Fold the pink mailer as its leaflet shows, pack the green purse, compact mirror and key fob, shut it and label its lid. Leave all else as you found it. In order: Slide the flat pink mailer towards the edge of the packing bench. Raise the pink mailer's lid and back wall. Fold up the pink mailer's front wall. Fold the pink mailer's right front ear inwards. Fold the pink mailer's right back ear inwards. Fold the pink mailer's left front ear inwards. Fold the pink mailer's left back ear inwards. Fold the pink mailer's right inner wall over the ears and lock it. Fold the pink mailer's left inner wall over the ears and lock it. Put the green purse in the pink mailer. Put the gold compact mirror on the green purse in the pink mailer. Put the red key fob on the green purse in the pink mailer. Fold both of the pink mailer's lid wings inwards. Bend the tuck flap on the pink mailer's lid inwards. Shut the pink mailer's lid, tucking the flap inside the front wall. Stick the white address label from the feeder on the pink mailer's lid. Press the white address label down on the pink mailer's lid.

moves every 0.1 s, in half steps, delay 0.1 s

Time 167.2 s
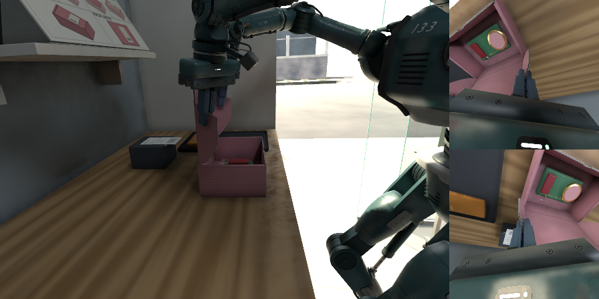C518 R490529450479597492538501407002e562467500 L483530389483598514434499425002e544474326

R507502486498554506500 L511502509501446503500
R509502487497554508500 L509502511502446504500
R509504487498554511500 L511504509502446504500
R511504488497552515500 L512504511504446505500
R512508489495548521500 L512504511503446507500e503476521
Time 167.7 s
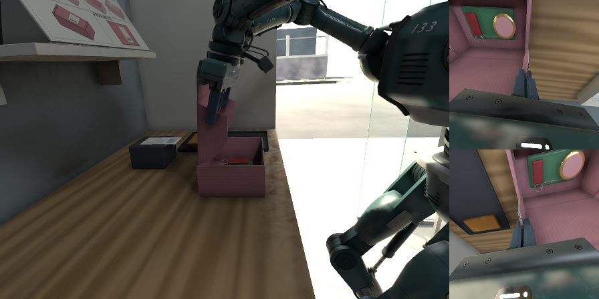C518 R493530446470595504485499401002e563459493 L486531392471596505481500402002e545468328

R523516494498530535500e519478508 L513506509503446509500e504474522
R533524498503512550500e522488529 L517508507505452513500e507476514
R540532501504502555500e515502532 L526516498505468528500
R540538501506496552500e497522527 L533522491504486541500
R535542502511490548500e481542521 L538532487500496546500e510492485
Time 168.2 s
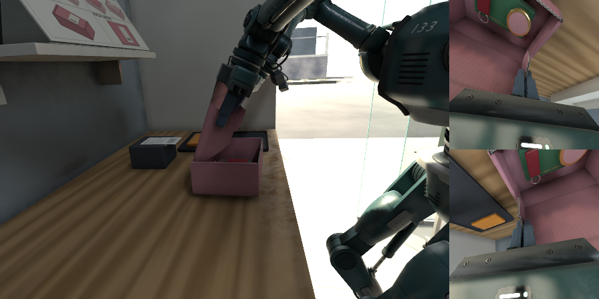C518 R500534445438578509475492403002e567455496 L491533395451587500511507401002e547462330

R530544506514484543500 L535534487500498546500e493520488
R525544510519480539500 L531536487496506545500e483534496
R522540507521482533500 L524536485490512544500
R516528506514490519500 L519536486485516543500
L511530488484518545500e470560509
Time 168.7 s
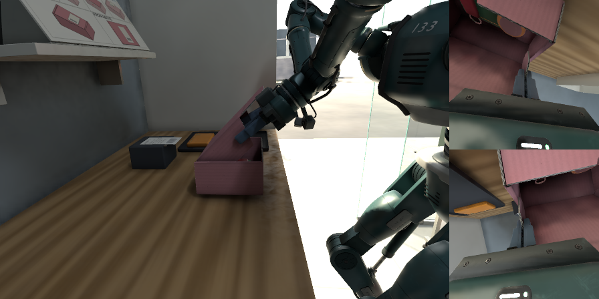C518 R507542445411546506492499400002e561465496 L501542393420559504499506400002e546466328

L506516492489510531500e477552502
L501504496496502517517
hold
hold
hold
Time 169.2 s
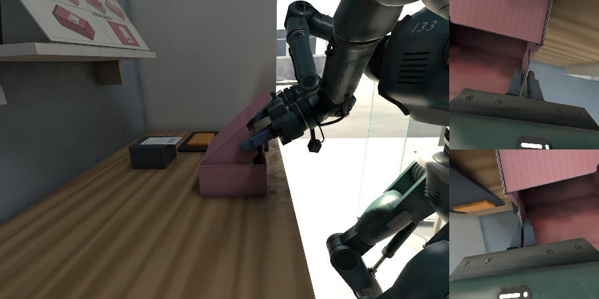C518 R507544445411545506493501400002e560466496 L502545392411545507491499400020e542475328

hold
hold
R499504502 L497500501 B499500500
R492504502 L492500502 B496500500
R485504504 L484500502 B493500500
R478504504 L479500503 B490500500
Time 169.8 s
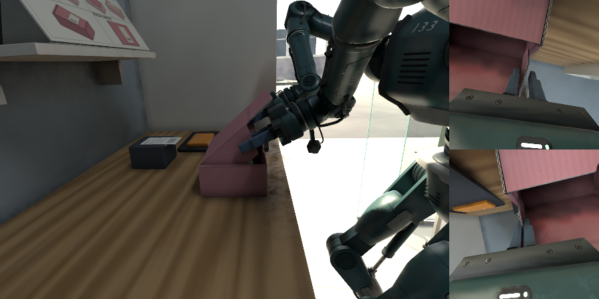C518 R507544445411545506493501400002e560467496 L502545392411545507492498400020e543475328

R475504505 L476500503 B488500500
R476504503 L478500504 B488500500
R481504504e501498498 L482500502 B490500500
R489504502 L487502501 B493500500
R494504501 L493500500
